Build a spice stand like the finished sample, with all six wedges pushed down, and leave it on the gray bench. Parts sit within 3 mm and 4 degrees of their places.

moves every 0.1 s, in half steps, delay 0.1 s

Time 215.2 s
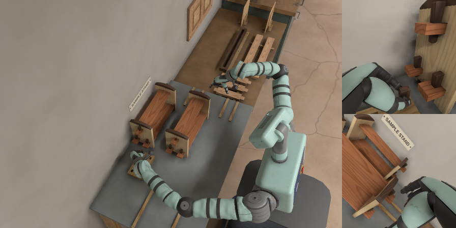C553 R559819531500600500409500542060t512490603i513589604m505536562e643806548 L452874466530571564591500458002t513471604i513450606m505463562e514842376

Lt500497499i501504499
Lt501494497i501507497m500500497
hold
L503488497t501492498i501508498
L504478498i501507498m500500497
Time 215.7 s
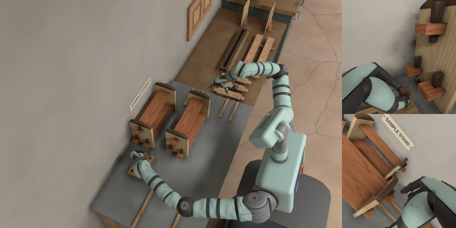C553 R559819531500600500409500542060t512490603i513589604m505536562e643806548 L452874466530571564591500458001t513471604i514452605m505463560e514842376

L508464496500502500500
L513452493m500500497
L527438489500502497500
L543428486498504496500
L554424482500504497500m500500498e495458452
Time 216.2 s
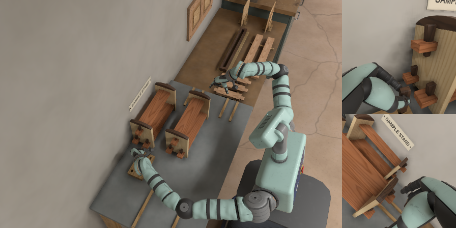C553 R559819531500600500409500542060t512490603i513589604m505536562e643806548 L455864465531571564590499457000t513471605i514452606m505463557e512837371

L562422481501504496500e497456449
L568422480
L569426481501502498500
L572428484503500500500
L575430486503500500500
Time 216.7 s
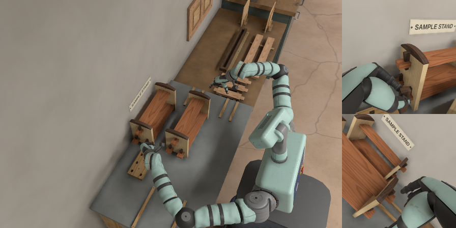C553 R559819531500600500409500542060t512490603i513589604m505536562e643806548 L471844460534570563589497455000t513470605i514452606m505463555e512825357

L580436490504500498500
L581444496506500499500
L573462505506500499500
L561478513
L540498517503500500500
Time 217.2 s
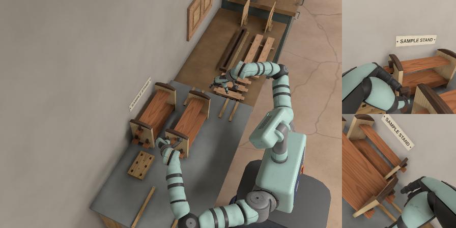C553 R559819531500600500409500542060t512490603i513589604m505536562e643806548 L491829459533567566590499456000t513470605i514452606m505463555e514815348

L521510515
L511510509501502498500
L504506501
hold
hold
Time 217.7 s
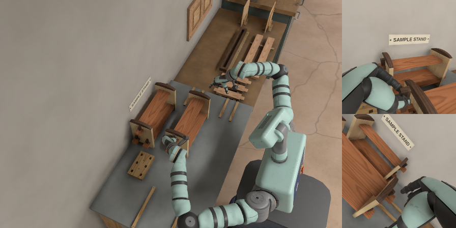C553 R559819531500600500409500542060t512490603i513589604m505536562e643806548 L497831462533566567590499456000t513470605i514452606m505463555e514816349

hold
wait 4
L503498500
L506498505500498500500
L510498513
L513500518500496500500
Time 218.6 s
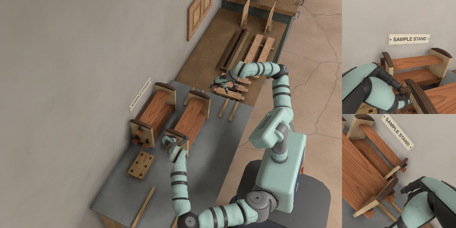C553 R559819531500600500409500542060t512490603i513589604m505536562e643806548 L497831462533566567590499456000t513470605i514452606m505463555e514816350

L514502521501496498500
L510502513
L506502505500498500500
L503502500
L501504498
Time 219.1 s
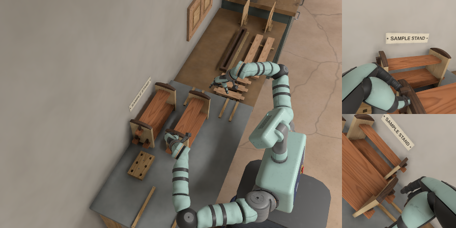C553 R559819531500600500409500542060t512490603i513589604m505536562e643806548 L500832467532566568591499459000t513470605i514452606m505463555e513816354

L503506497
L503508497
L501506498
L503504500
hold
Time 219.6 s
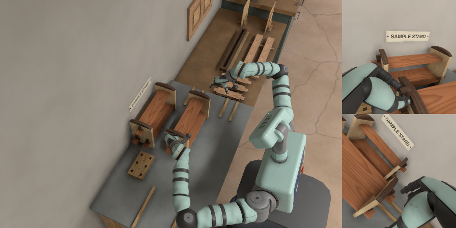C553 R559819531500600500409500542060t512490603i513589604m505536562e643806548 L500834467532566568591499459000t513470605i514452606m505463555e513818354

hold
hold
Lt502492498
hold
hold
hold
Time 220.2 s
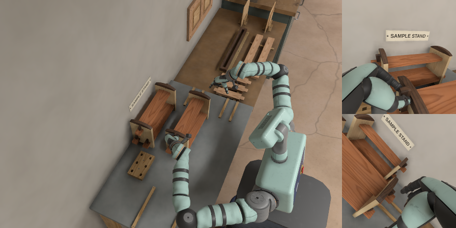C553 R559819531500600500409500542060t512490603i513589604m505536562e643806548 L500835467532566568591499459000t513470605i514452606m505463555e513818354

L503506497
L503516497502498501500
L503524497503496500500
L501526498503496500500
L501520498
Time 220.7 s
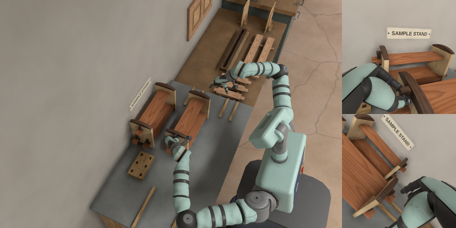C553 R559819531500600500409500542060t512490603i513589604m505536562e643806548 L500839467530565569592499460000t513470605i514452606m505463555e513820353

L504512498
L503506497
L501502498t501494498i501505498
Lt500498499i500502499
Lt500501500i500499500
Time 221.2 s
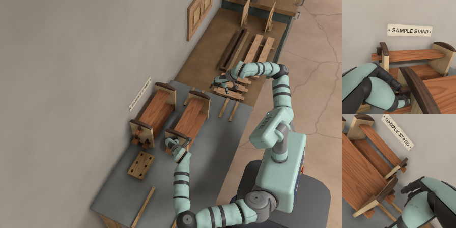C553 R559819531500600500409500542060t512490603i513589604m505536562e643806548 L500842467530565570592500461000t514470605i514452606m505463555e513823353

Lt500502500i500499500
Lt500502500i500498500
L503496497t500503500i500498500
Lt500505500i499494500m500500501
Lt499507500i499492500m500500502
L501496498m500502504
Lm500502504
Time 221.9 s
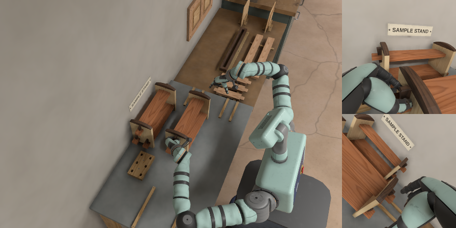C553 R559819531500600500409500542060t512490603i513589604m505536562e643806548 L500842467530565570592500461011t513477605i513444606m505463556e513823353

Lm500501504
Lm500500502
Lm500500502
Lm500500502
hold
L501494498m500499501
Lm500499501
L501490493
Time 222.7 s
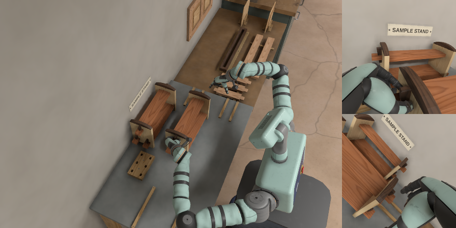C553 R559819531500600500409500542060t512490603i513589604m505536562e643806548 L500842467530565570592500461014t513480605i513442606m505465562e513823353

L499484489m500499501
L497472482
L494462472t500502500i500498500e506472479
L496456458t500508500i500492500
L498454445t500513500i500487500
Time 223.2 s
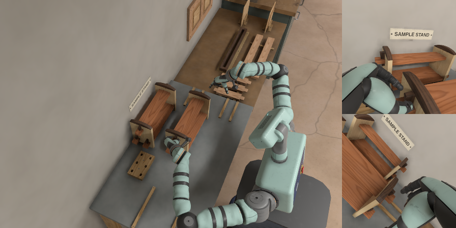C553 R559819531500600500409500542060t512490603i513589604m505536562e643806548 L499837464530565570592500461015t513480605i513441606m505463562e514819350

L504458431t500517500i500483500
L509464425t500519500i500482500
L509472441t500519499i500484499
L507480459t500514498i500487498
L504490480
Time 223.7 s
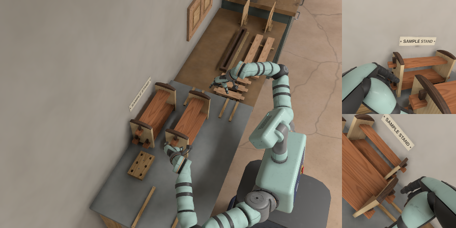C553 R559819530500600500409500542060t512490603i513589604m505536562e643806548 L499827447530565570592500461049t513503605i513418606m505463563e520812335

hold
hold
hold
hold
hold
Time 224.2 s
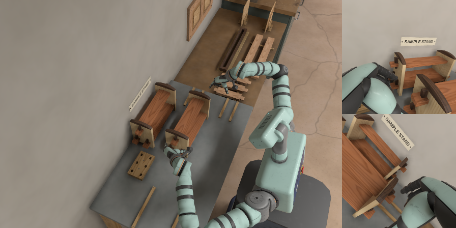C553 R559819531500600500409500542060t512490603i513589604m505536562e643806549 L499826445530565570592500461060t513510603i513412604m505463563e522811332

hold
hold
hold
hold
hold
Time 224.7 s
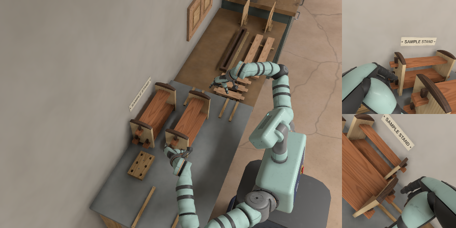C553 R559819531500600500409500542060t512490603i513589604m505536562e643806549 L499826445530565570592500461060t512510603i513412604m505463563e522811332

hold
hold
hold
hold
hold
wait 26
done
